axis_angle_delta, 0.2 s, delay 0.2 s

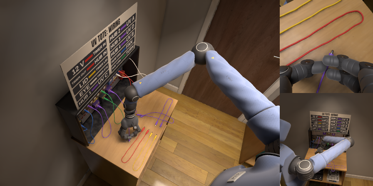R 664 2 9, -29 23 -93, 37 92 11, 0, tips 0 -11 158, 15 2 157, -15 10 160. Base. Camera 311 341 1132, 41 -45 -79, -68 -73 7

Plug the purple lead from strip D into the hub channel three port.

position: -0.1 0.0 1.4; rotation: 0.43 0.80 0.42 0.1; thumb: 0.0 0.9 -0.5; index: 0.0 -0.2 -0.2; middle: 0.0 -0.9 -0.4
base: 0.0 0.0 0.0
